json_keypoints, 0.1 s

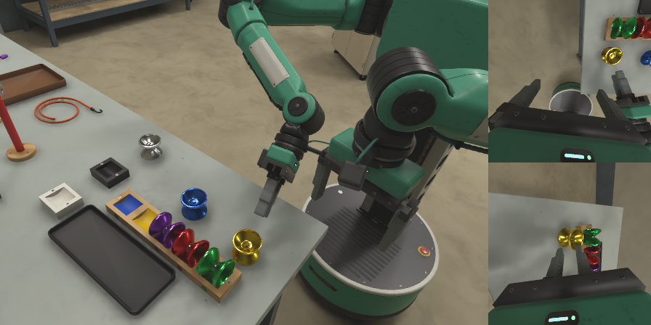R 698 -17 73, 69 26 -68, 64 23 74, 24. L 689 141 200, 0 0 -100, 0 -100 0, 110. Camera 1040 260 569, -54 -54 -65, -75 66 7
{"right": {"points": [615.2, -47.4, 154.7, 684.0, -21.8, 57.3, 711.7, -11.6, 89.3]}, "left": {"points": [689.0, 140.7, 319.8, 688.8, 75.8, 199.7, 688.9, 205.8, 199.8]}}

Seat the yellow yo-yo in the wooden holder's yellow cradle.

{"right": {"points": [634.2, -40.6, 135.7, 702.9, -15.0, 38.2, 730.7, -4.8, 70.2]}, "left": {"points": [689.4, 140.9, 319.4, 689.3, 76.0, 199.3, 689.3, 206.0, 199.4]}}
